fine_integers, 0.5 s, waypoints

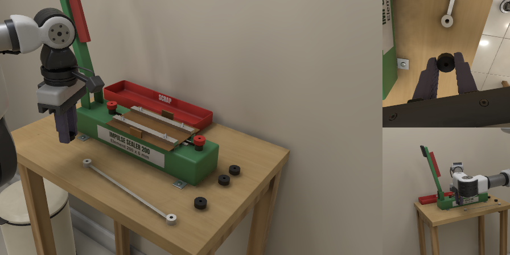R 596 191 67, 0 0 -100, -97 -23 0, 23. Base. Camera 76 -327 487, 79 36 -49, 43 -90 5
59591,19125,6717,24627,-19466,12,2306,0,0,0

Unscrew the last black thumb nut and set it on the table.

59591,19125,2717,20826,-23465,2,0,4,25,1
